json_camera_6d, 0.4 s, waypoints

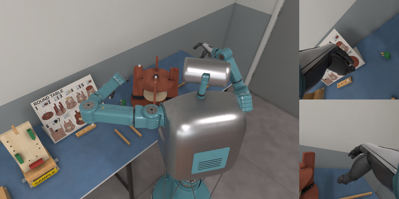R 327 -320 1538, -60 31 74, -13 -95 29, 81, tips 15 -2 124, 21 95 126, 4 94 125. L -261 -22 1465, -1 73 68, 78 43 -45, 8, tips 15 -35 124, 21 -57 125, 4 -59 125. Base. Camera 1216, 2 -72 -70
{"right": {"position": [0.327, -0.320, 1.538], "rotation": [-0.788, -0.083, -0.610, -0.128, -0.947, 0.294], "gripper": 0.081, "thumb": [0.015, -0.002, 0.124], "index": [0.021, 0.095, 0.126], "middle": [0.004, 0.094, 0.125]}, "left": {"position": [-0.261, -0.022, 1.465], "rotation": [0.620, -0.528, 0.580, 0.784, 0.428, -0.449], "gripper": 0.008, "thumb": [0.015, -0.035, 0.124], "index": [0.021, -0.057, 0.125], "middle": [0.004, -0.059, 0.125]}, "base": [0.000, 0.000, 0.000]}

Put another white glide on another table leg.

{"right": {"position": [0.327, -0.320, 1.538], "rotation": [-0.788, -0.083, -0.611, -0.128, -0.947, 0.294], "gripper": 0.081, "thumb": [0.015, -0.002, 0.124], "index": [0.021, 0.095, 0.126], "middle": [0.004, 0.095, 0.125]}, "left": {"position": [-0.156, -0.126, 1.439], "rotation": [0.786, -0.398, 0.473, 0.617, 0.551, -0.562], "gripper": 0.000, "thumb": [0.015, -0.044, 0.122], "index": [0.021, -0.052, 0.123], "middle": [0.005, -0.055, 0.123]}, "base": [0.000, 0.000, 0.000]}
